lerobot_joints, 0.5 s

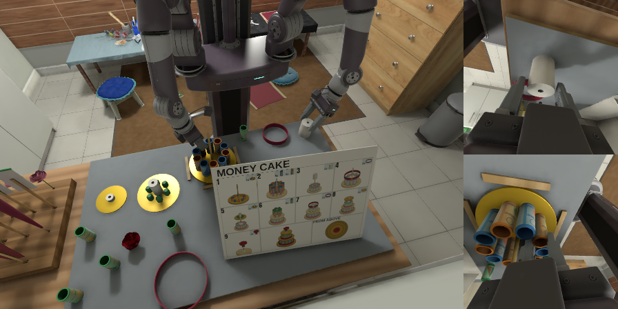R joints 15 15 40 103 28 35 31, 352 -205 93, -10 30 -95, -95 -32 0, 26. L joints 26 17 43 106 46 34 25, 338 223 78, 2 -43 -90, 100 6 0, 56. Torso joints 667. Base. Camera 885 -193 725, -58 11 -81, 22 97 -3
{"right_j1.pos": 14.8, "right_j2.pos": 15.5, "right_j3.pos": 39.8, "right_j4.pos": 103.5, "right_j5.pos": 27.7, "right_j6.pos": 34.6, "right_j7.pos": 31.5, "right_grip.pos": 27, "left_j1.pos": 25.6, "left_j2.pos": 16.7, "left_j3.pos": 42.5, "left_j4.pos": 106.2, "left_j5.pos": 45.8, "left_j6.pos": 33.8, "left_j7.pos": 24.8, "left_grip.pos": 60, "t1.pos": 667.0, "forward.pos": 0.0, "left.pos": 0.0, "turn_left.pos": 0.0}

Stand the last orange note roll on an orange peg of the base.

{"right_j1.pos": 14.8, "right_j2.pos": 15.9, "right_j3.pos": 39.8, "right_j4.pos": 103.2, "right_j5.pos": 27.6, "right_j6.pos": 34.5, "right_j7.pos": 31.6, "right_grip.pos": 43, "left_j1.pos": 25.6, "left_j2.pos": 17.0, "left_j3.pos": 42.5, "left_j4.pos": 105.9, "left_j5.pos": 45.9, "left_j6.pos": 33.8, "left_j7.pos": 24.9, "left_grip.pos": 56, "t1.pos": 666.9, "forward.pos": 0.2, "left.pos": 0.1, "turn_left.pos": 0.0}
